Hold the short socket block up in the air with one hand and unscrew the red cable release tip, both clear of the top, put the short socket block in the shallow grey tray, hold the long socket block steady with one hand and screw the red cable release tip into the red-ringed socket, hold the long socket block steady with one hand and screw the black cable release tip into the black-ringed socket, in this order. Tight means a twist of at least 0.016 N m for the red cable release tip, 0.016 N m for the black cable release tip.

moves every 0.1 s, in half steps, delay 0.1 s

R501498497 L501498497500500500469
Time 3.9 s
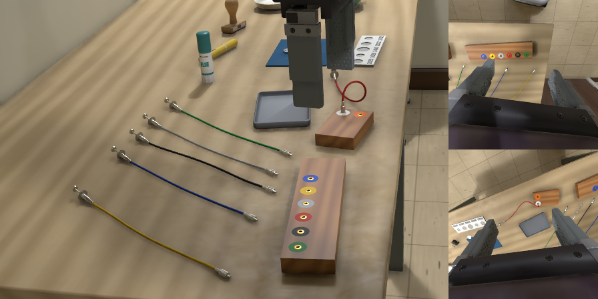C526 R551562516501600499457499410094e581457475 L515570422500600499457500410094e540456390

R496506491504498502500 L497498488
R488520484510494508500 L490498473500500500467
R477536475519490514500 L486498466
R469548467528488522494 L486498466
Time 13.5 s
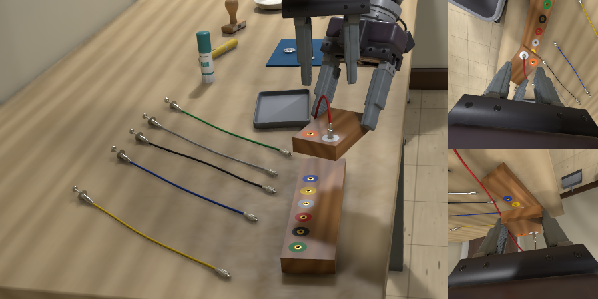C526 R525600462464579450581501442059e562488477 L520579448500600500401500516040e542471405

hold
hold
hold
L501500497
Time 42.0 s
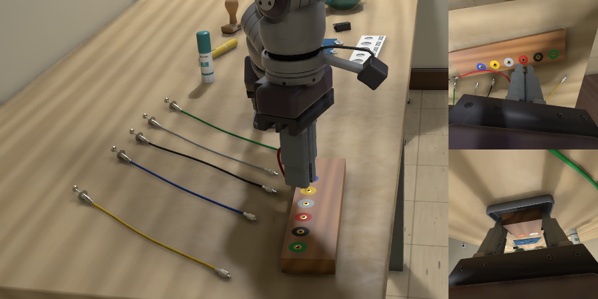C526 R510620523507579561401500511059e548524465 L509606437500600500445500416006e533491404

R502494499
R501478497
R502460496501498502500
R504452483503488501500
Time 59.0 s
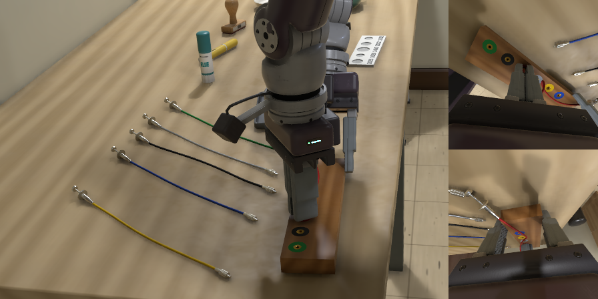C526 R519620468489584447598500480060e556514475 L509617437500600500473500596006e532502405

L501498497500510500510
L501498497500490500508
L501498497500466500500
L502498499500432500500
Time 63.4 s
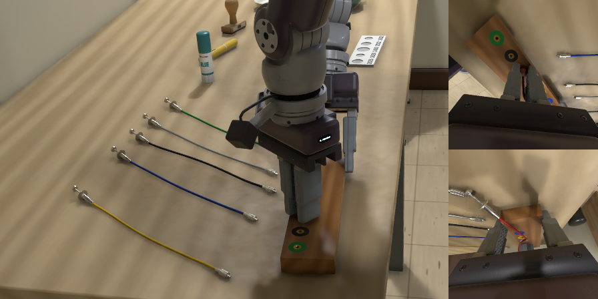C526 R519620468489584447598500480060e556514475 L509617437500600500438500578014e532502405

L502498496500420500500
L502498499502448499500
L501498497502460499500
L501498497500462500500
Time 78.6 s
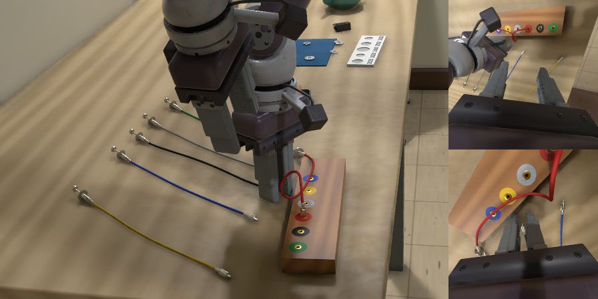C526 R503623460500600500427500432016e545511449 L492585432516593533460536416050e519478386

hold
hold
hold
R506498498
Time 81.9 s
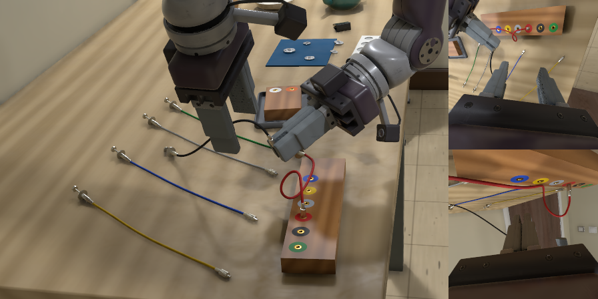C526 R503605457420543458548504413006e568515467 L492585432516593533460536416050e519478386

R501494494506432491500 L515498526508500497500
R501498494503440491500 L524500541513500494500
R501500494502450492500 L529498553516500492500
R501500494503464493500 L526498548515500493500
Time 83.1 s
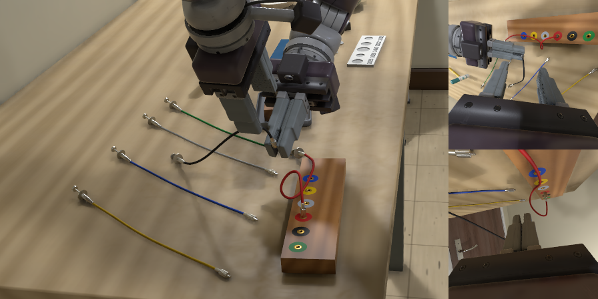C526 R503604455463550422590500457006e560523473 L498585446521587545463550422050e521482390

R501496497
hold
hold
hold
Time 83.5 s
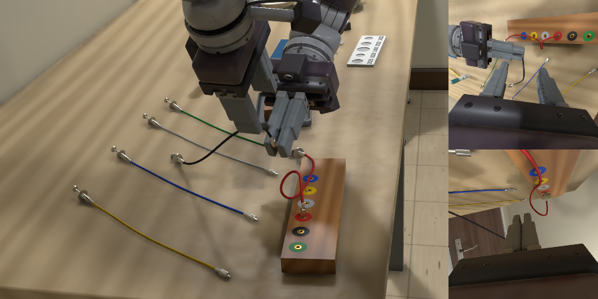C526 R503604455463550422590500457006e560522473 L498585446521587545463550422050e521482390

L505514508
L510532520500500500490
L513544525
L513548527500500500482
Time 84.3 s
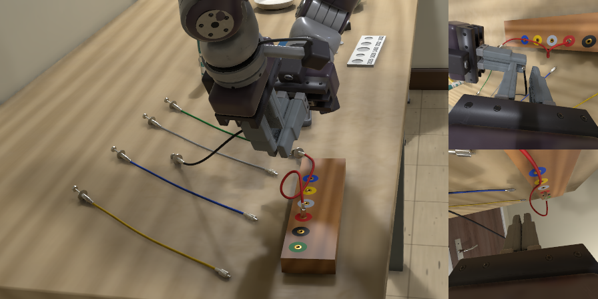C526 R503604455463550422590500457006e560522473 L502598453522587544463549421025e521494395

hold
hold
hold
hold
hold
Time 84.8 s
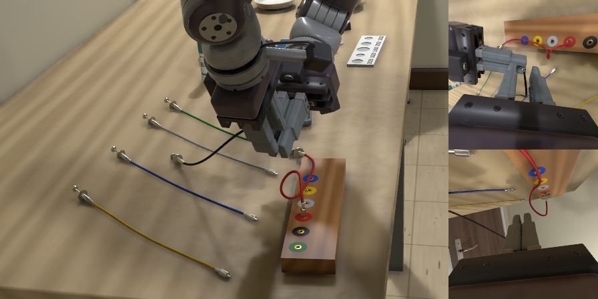C526 R503604455463550422590500457006e560522473 L502598453521587545463550421025e522495396

L501496497
hold
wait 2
L501500497
L503504501
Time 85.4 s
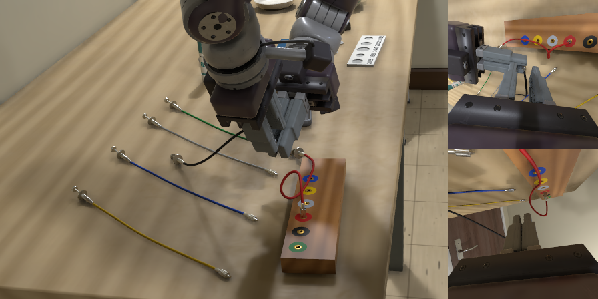C526 R503604455463550422590500457006e560522473 L502598453521587545463550421025e522495396

L504508502
L504508502
L504508502
L504508502503500501500
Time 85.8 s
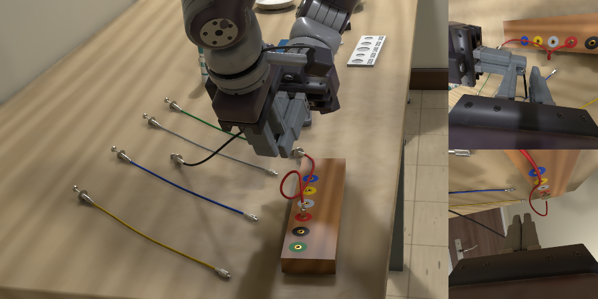C526 R503604455463550422590500457006e560522473 L502600454521587545463549421025e522497396

L504508502
L501496497500500500500
hold
hold
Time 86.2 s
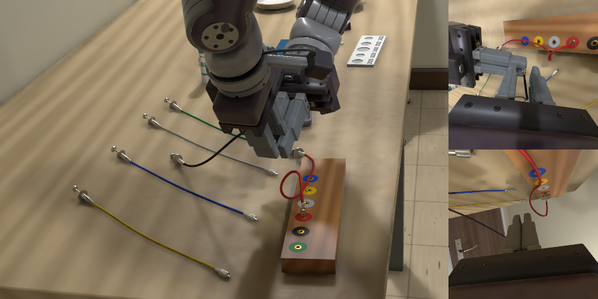C526 R503604455463550422590500457006e560523473 L502600455522587545463550422025e522498396

hold
hold
hold
L502500496
L503500493500500500476
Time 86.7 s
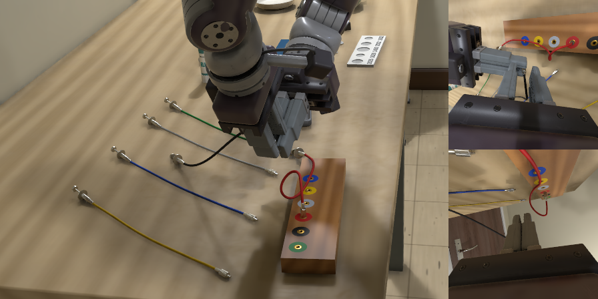C526 R503604455463550422590500457006e560522473 L502600455522587545463550422024e522497396

hold
hold
hold
hold
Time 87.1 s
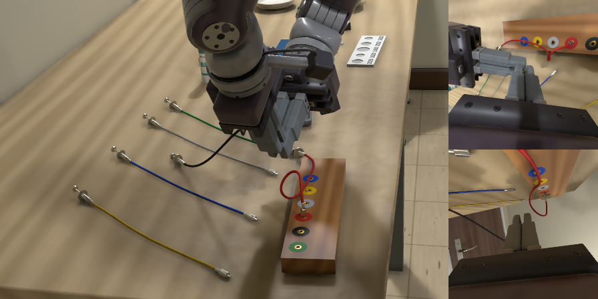C526 R503604455463550422590500457006e560523473 L502601454522587545463550422006e522497396

hold
hold
hold
hold
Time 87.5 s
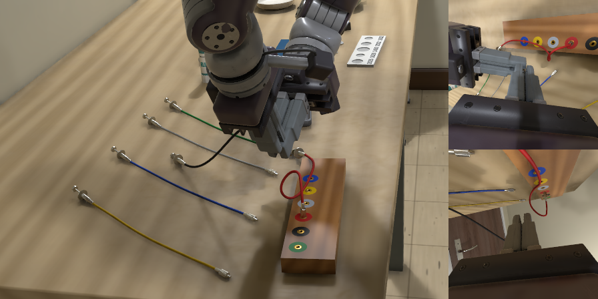C526 R503604455463550422590500457006e560522473 L502601454522587545463550422006e522497396

hold
hold
hold
hold
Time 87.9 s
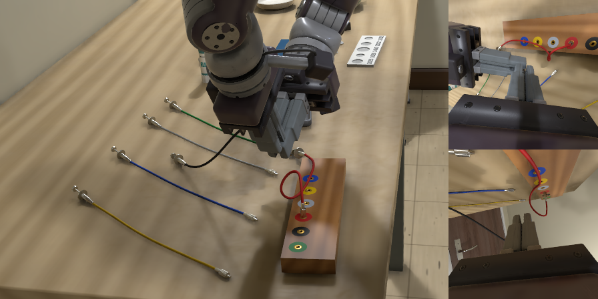C526 R503604455463550422590500457006e560522473 L502601454522587545463550422006e522497396

R502498499500500500514
hold
hold
hold
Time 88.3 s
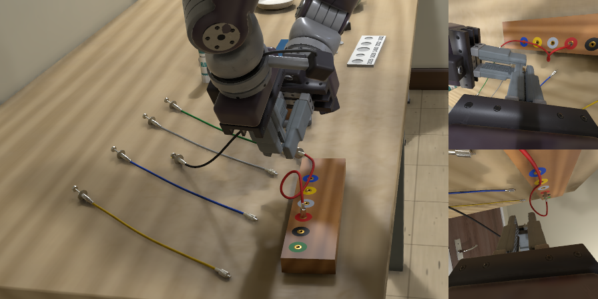C526 R503604455463550422590500457020e560523473 L502601454522587545463550422006e522497396

R503496501
R509488513
R517478527502500499500
R534474538509504496500
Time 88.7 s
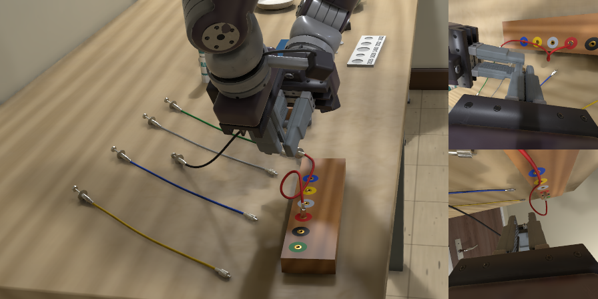C526 R503603456463550422590500457020e560522474 L502601454522587545463550422006e522497396

R545478540519504493540
R548492538532490484540
R545508533542474480540 L502496496
R539518527543468482540 L502496489496494498500
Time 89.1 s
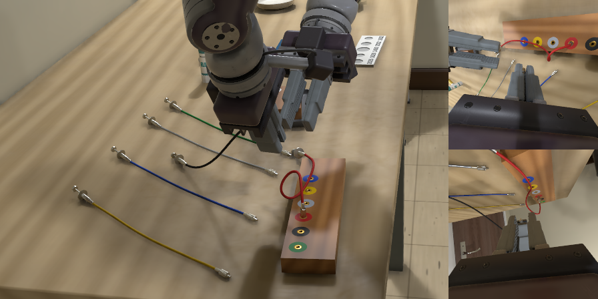C526 R512600465466562429590500457020e563510478 L502601454522587545463550422006e522497396

R530522521538470485540 L503494482491486494500
R524522515530478491532 L504492476485476491500
R518516513520486494500 L505490471478468488500
R510508505511492498500 L506490468470460486500
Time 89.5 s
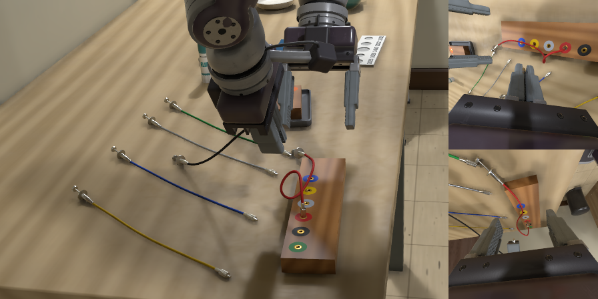C526 R518605471486581443597500476085e561504475 L503600451521589542473546415006e522494396

R504502500 L507492467467452486500
L507494467466448488500
L506494465467446493500
L506496465469446496500
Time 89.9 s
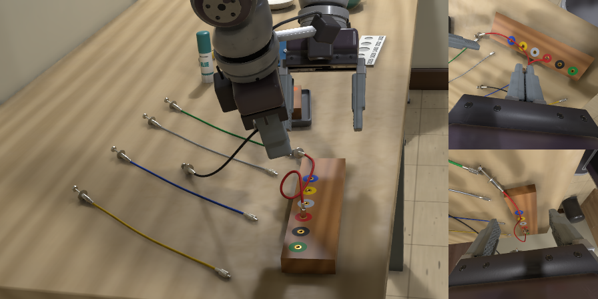C526 R519606472488584447598501480085e560504475 L504598445518594528508526404006e523489398

L507498467471444500500
L506498465473442503500
L505498463474442505500
L507498462478442507500
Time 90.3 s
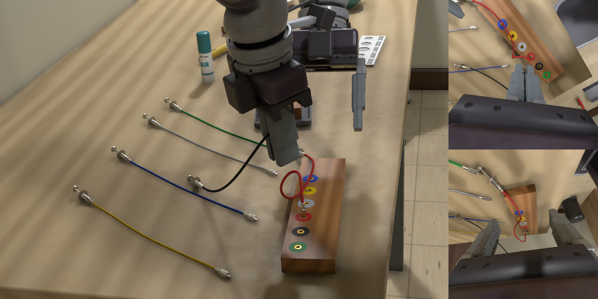C526 R519606472489584447598500480085e560504475 L505598438511599513548506412006e525484400

L508502461482444509500
L510512463488452510500
L509520470492464510500
L509526485496480505500
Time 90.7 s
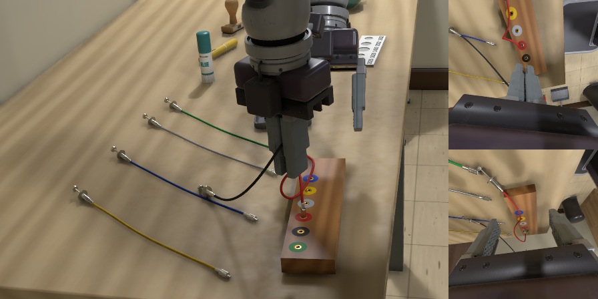C526 R519606472489584447598500480085e560504475 L506599430502600502578500438006e528482401

L506526498
L502516503
hold
hold
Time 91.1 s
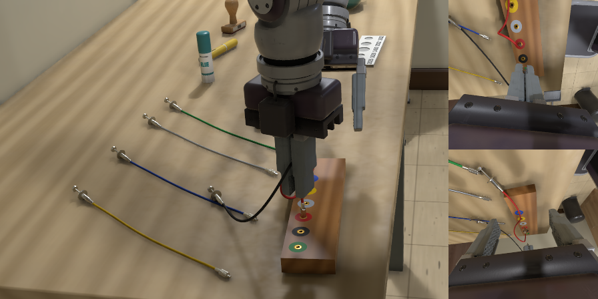C526 R519606472489584447598500480085e560504475 L507604429500600500583500445006e528485402

hold
hold
hold
hold
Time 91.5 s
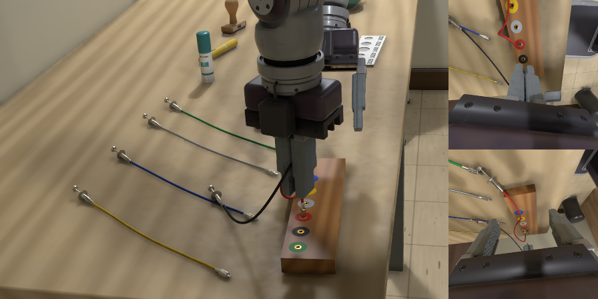C526 R519606472488584447598500480085e560504475 L507604429500600500583500445006e529485402

hold
hold
hold
R501516490502500499496
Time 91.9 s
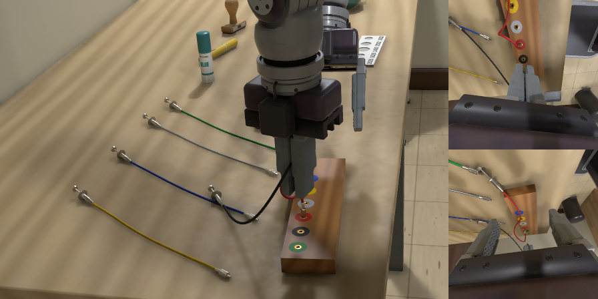C526 R519606472489584447598500480085e560504475 L507604429500600500583500445006e528485402

R499534484502500499493
R498546482
R497550485500500500500
R500544488
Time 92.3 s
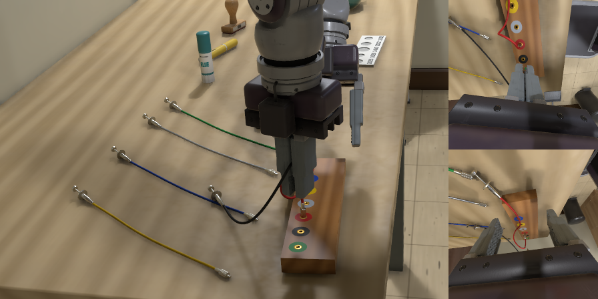C526 R519612469489584447598500480078e559509474 L507604429500600501583500445006e529485402

R501532494
R501518497
hold
hold
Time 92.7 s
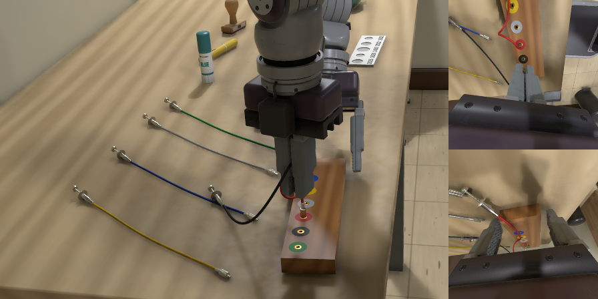C526 R519620468490584446598499480078e559517473 L507604429500600500583500445006e529485402

R502498496500500500468
hold
hold
hold
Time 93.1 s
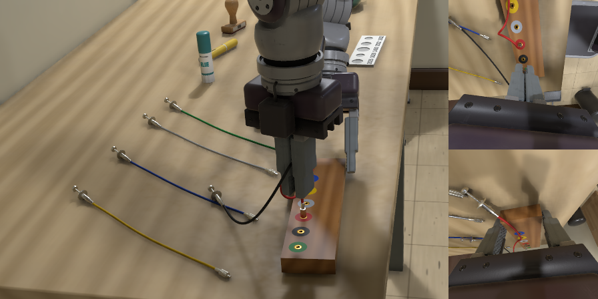C526 R519620468489584446598500480059e559517473 L507604429500600500583500445006e528485402

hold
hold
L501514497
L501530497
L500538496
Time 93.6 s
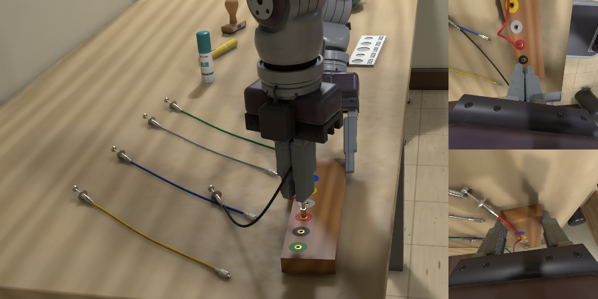C526 R519620468489584446598500480060e559517473 L507606429500600500583500445006e528487403

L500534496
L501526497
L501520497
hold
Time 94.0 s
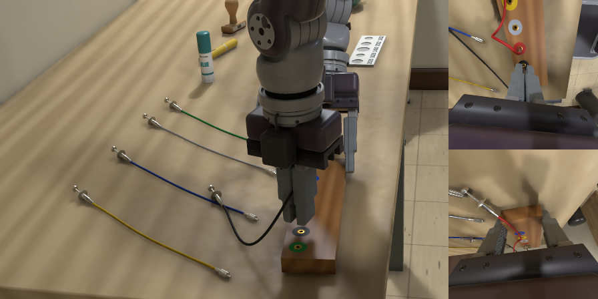C526 R519620468489584446598500480060e559517473 L507613429500600500583500445006e527493403

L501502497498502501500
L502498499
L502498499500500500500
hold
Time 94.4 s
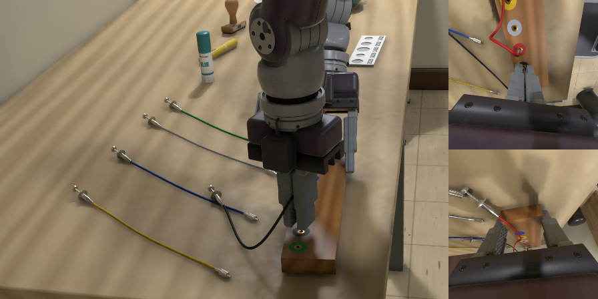C526 R519620468489584446598500480060e559517473 L507615429500600500583500444006e527495404

hold
L501502497
L502506499
L502508499
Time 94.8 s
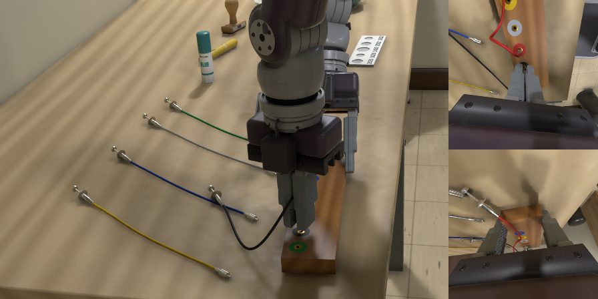C526 R519620468489584446598500480060e559517473 L507615429500600500583500444006e527495404

L502506499
hold
L502504496
hold
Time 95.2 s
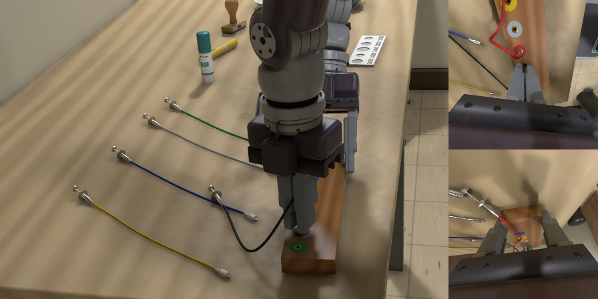C526 R519620468489584446598500480060e559517473 L507616429500600500583500444006e527496404

hold
L501500497500516500500
L501500497500536500500
L501500497500562500500
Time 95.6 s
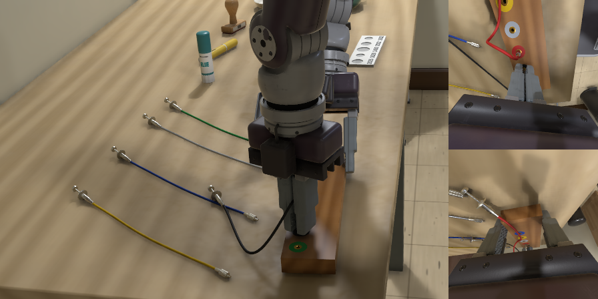C526 R519620468489584447598500480060e559517473 L507616429500600500578500438006e527497404

L501500497498582501500
L501500497498590501500
L501500497500592500500
L501500497500594500500
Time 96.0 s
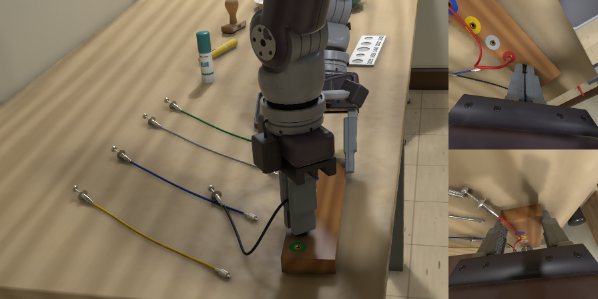C526 R519620468489584447598500480060e559517473 L507616429500600500530500405006e528497404

L501500497500594500500
L501500497500594500500
L502500499499588503500
L501500497499566503500
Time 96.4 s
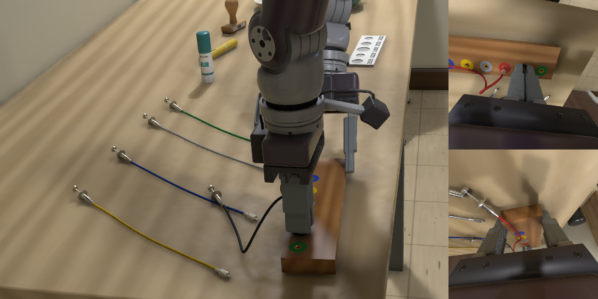C526 R519620468489584447598500480060e559517473 L507616429500600500462500408006e527497404

L501500497500544500500
L501500497500534500500
L501500497500532500500
L501500497500530500500
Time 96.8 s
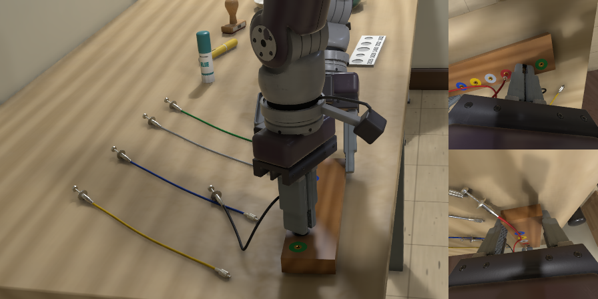C526 R519620468489584446598500480060e559517473 L507616429500600500433500426006e528497404

L501500497500534500500
L502500499498556501500
L502500499498576501500
L501500497500568500500
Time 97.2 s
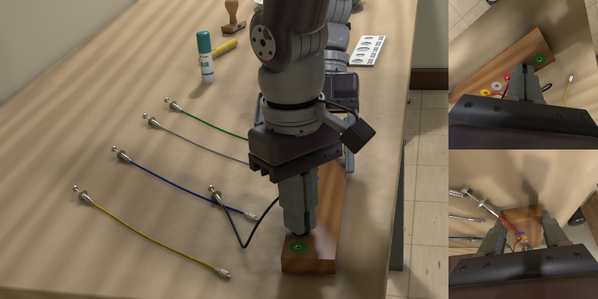C526 R519620468489584447598500480060e559517473 L507616429500600499411500454006e528497404

L501500497501544502510
L501500497501508502508
L501498497500474500500
L501498497500440500500
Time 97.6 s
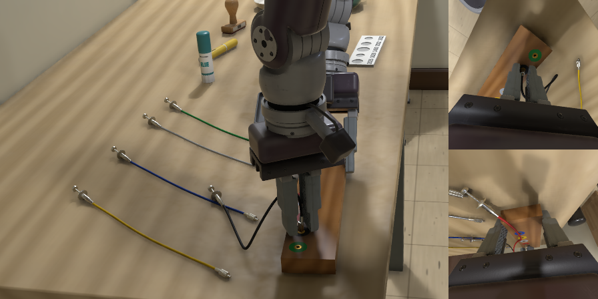C526 R519620468489584446598500480060e559517473 L507617429500600500403500474014e528497404

L501498497502418499500
L502498499502410499500
L501498497500408500500
L501498497500406500500
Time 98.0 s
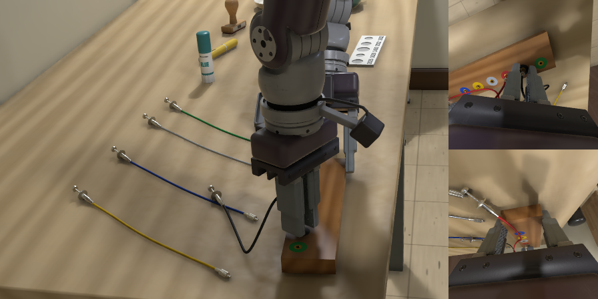C526 R519620468489584446598500480060e559517473 L507616429500600500435500424014e528497404

L501498497502406499500
L501498497502408499500
L501498497500408500500
L502498499500408500500
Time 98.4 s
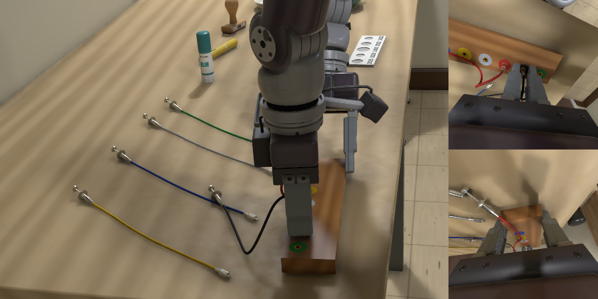C526 R519620468489584446598500480060e559517473 L507617429500600500498500400014e528497404

L502498499503408501500
L501498497503406501500
L501498497500410500500
L503500498500430500500
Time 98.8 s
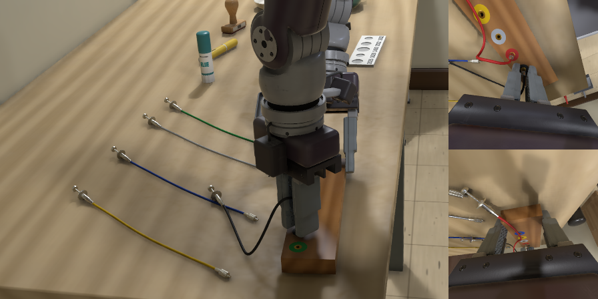C526 R519620468489584446598500480060e559517473 L507616429500600500563500422014e528497404

L502500499500456500486
L501498497500492500500
L501498497500528500500
L501498497500566500500
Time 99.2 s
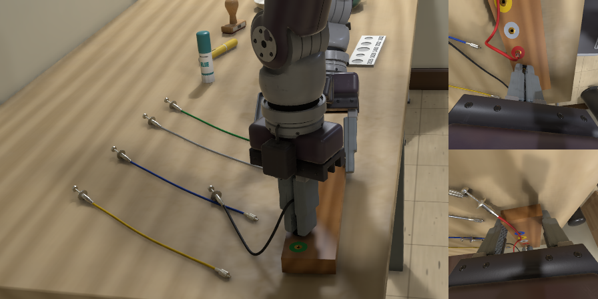C526 R519620468490584446598500480060e559517473 L507617429500600499578500438006e528497404

L501498497500596500500
L501498497500610500500
L501498497500612500500
L501498497500612500500
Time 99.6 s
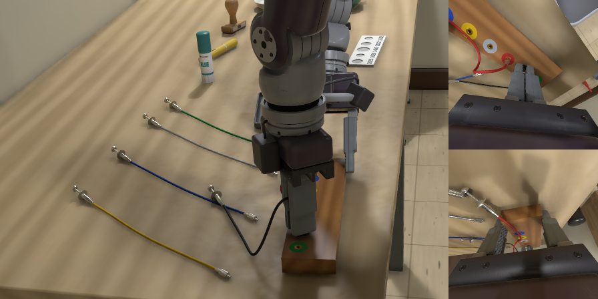C526 R519620468490584446598500480060e559517473 L507617429500600500519500402006e528497404

L501498497498612501500
L501498497499612503500
L501498497500610500500
L501498497500610500500
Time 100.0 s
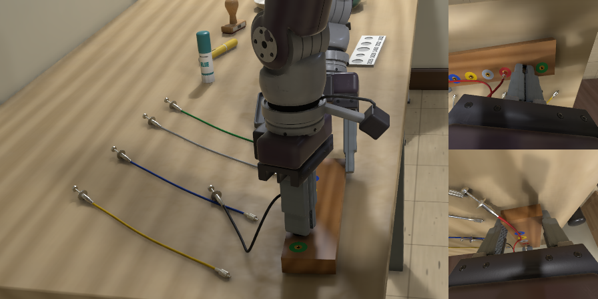C526 R519620468489584446598500480060e559517473 L507617429500600500440500420006e528497404

L501498497498606501500
L501498497498582501500
L501498497500554500500
L501498497501526502500
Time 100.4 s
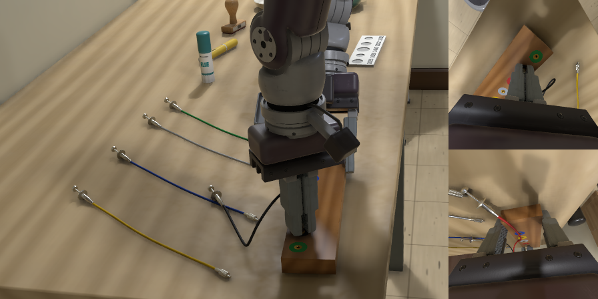C526 R519620468489584446598500480060e559517473 L507617429500600500403500475006e528498404

hold
L501498497500500500500
hold
hold
